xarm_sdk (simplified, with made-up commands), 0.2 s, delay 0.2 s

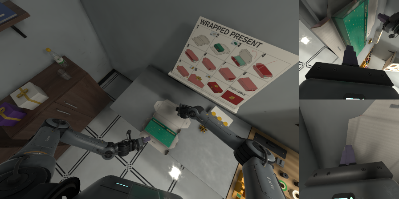R 532 -179 42, 42 -5 -91, -91 2 -42, 0. L 233 27 79, 44 -63 -65, 33 -56 76, 0. Base. Camera 216 14 890, 37 9 -93, 24 -97 0
right.set_servo_cartesian([531.6, -179.1, 41.7, -155.2, -2.2, -92.0])
right.set_gripper_position(0)
left.set_servo_cartesian([233.4, 26.8, 78.6, 130.3, -2.0, 33.1])
left.set_gripper_position(0)
base.move(0.0, 0.0, 0.0)

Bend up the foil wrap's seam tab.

right.set_servo_cartesian([587.5, -163.6, 35.1, -152.3, -0.1, -110.7])
right.set_gripper_position(4)
left.set_servo_cartesian([237.9, -0.7, 32.5, 125.0, -0.2, 40.6])
base.move(0.0, -0.1, 0.0)
